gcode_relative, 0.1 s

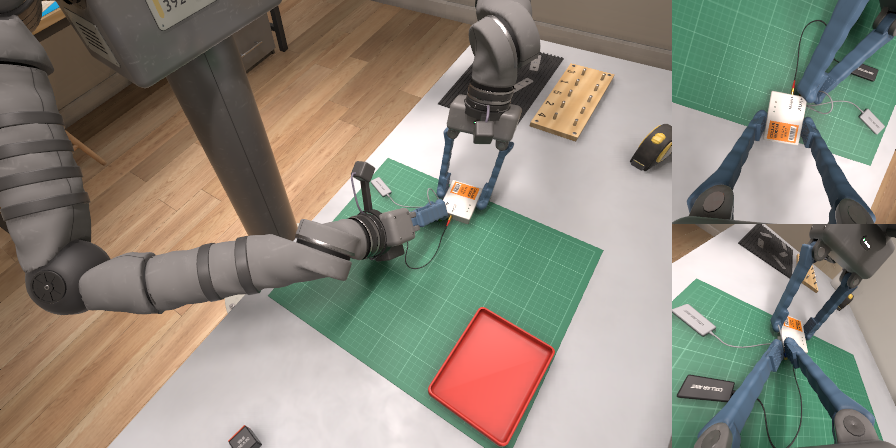R 511 56 22, 16 87 -46, 74 21 64, 2. L 526 120 19, 8 -30 -95, -97 -26 0, 54. Camera 718 -331 594, -46 37 -81, 74 66 -12

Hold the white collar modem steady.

T1 G91 G1 X0.0 Y0.0 Z0.0 A0.0 B0.0 C0.0 S0.0
T2 G91 G1 X0.0 Y0.0 Z0.0 A0.0 B0.0 C0.0 S44.1
